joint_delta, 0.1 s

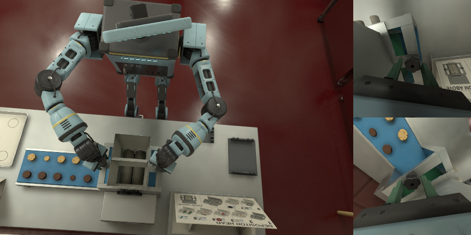R joints 126 21 -118 70 -62 70 154, 597 -136 268, 0 12 -99, -92 39 5, 48. L joints 105 23 -79 69 -92 91 -159, 597 134 268, -1 -13 -99, 42 90 -12, 48. Torso joints 456. Base. Camera 887 139 1506, -41 4 -91, -6 100 7

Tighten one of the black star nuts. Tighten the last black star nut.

R492506517501488507246500 L500498503496499506755500 B500500500
